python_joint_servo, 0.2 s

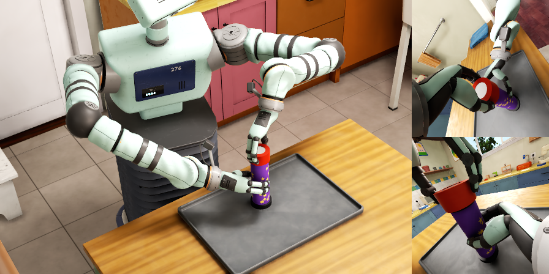R joints 114 37 -110 87 -89 -15 -84, 570 134 91, -32 85 -41, 93 36 1, 40, tips 12 11 104, 17 64 105, 4 64 105. L joints 95 68 -54 105 115 -83 37, 563 136 178, 1 3 -100, -69 73 2, 49, tips 13 -9 104, 18 -71 105, 3 -71 105. Torso joints 142. Base. Camera 1823 -345 1270, -77 21 -61, 30 95 -6
right.servo_j([1.989, 0.644, -1.914, 1.525, -1.562, -0.267, -1.464])
right.gripper.move(0.040)
right.move_thumb(0.012, 0.011, 0.104)
right.move_index(0.017, 0.064, 0.105)
right.move_middle(0.004, 0.064, 0.105)
left.servo_j([1.659, 1.190, -0.936, 1.824, 2.007, -1.454, 0.651])
left.gripper.move(0.049)
left.move_thumb(0.013, -0.009, 0.104)
left.move_index(0.018, -0.071, 0.105)
left.move_middle(0.003, -0.071, 0.105)
torso.move(0.142)
base.move(0.000, 0.000, 0.000)

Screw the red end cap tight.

right.servo_j([2.068, 0.592, -2.053, 1.453, -1.786, -0.438, -1.087])
right.gripper.move(0.026)
right.move_thumb(0.014, 0.027, 0.102)
right.move_index(0.017, 0.056, 0.104)
right.move_middle(0.004, 0.059, 0.104)
left.servo_j([1.599, 1.113, -0.846, 1.647, 2.301, -1.563, 0.101])
left.gripper.move(0.035)
left.move_thumb(0.014, -0.025, 0.103)
left.move_index(0.018, -0.060, 0.104)
left.move_middle(0.003, -0.066, 0.104)
